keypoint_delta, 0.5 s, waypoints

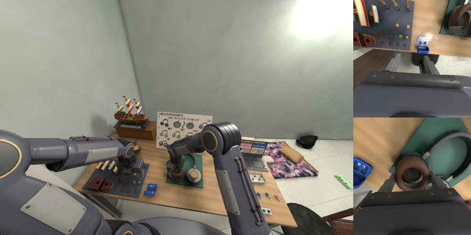R -3 742 378, 0 100 0, 80 0 60, 89. L -212 610 287, 1 100 0, 99 -1 -12, 63. Base. Camera 808, 0 63 78, 100 0 0

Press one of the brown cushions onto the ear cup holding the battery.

R500520500504500502497500497 L500500500 B500500500
